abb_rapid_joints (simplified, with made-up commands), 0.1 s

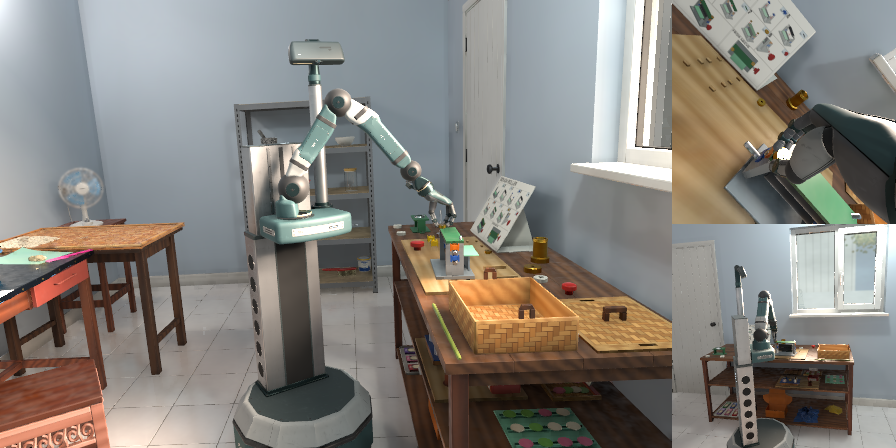R joints -62 25 116 2 -2, 298 487 161, 2 -1 -100, 44 90 0, 15, tips 13 29 123, 22 54 122, 8 65 124. Torso joints 608. Base. Camera 1685 -711 543, -86 47 -20, 48 87 -5
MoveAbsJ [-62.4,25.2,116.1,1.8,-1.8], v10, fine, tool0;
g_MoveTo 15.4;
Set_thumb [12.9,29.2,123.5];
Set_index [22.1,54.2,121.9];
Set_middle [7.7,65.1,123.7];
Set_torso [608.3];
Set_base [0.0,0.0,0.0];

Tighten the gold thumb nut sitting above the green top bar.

MoveAbsJ [-61.3,25.3,116.5,0.7,9.0], v50, fine, tool0;
g_MoveTo 0.4;
Set_thumb [19.1,62.4,109.3];
Set_index [21.7,51.0,120.1];
Set_middle [5.8,47.6,116.7];
